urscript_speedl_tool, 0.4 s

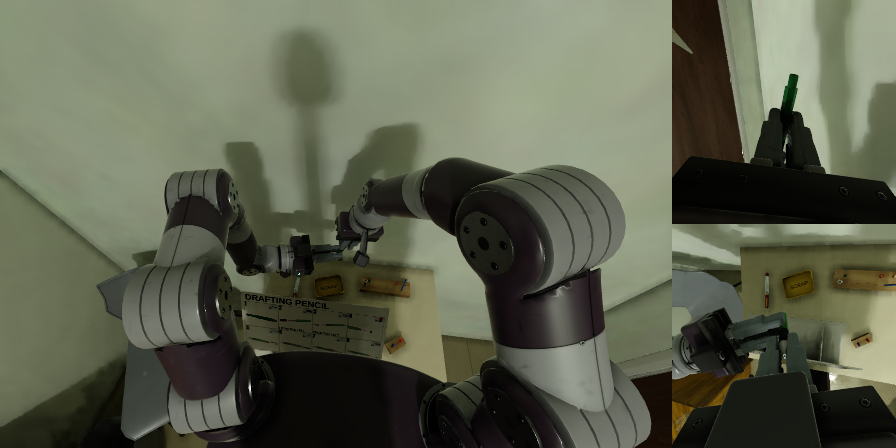R 26 551 387, -25 94 22, 97 23 12, 11. L 1 612 398, 95 21 23, -18 -25 95, 12. Base. Camera 975, 0 78 63, 100 0 0

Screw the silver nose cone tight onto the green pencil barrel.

speedl(in_tool([0.001, 0.001, 0.000, 0.01, 0.01, 1.10]), a=5) # right
rq_move(234) # right
speedl(in_tool([0.000, 0.000, 0.000, 0.00, 0.00, 0.00]), a=5) # left
rq_move(255) # left
set_base([0.000, 0.000, 0.000])
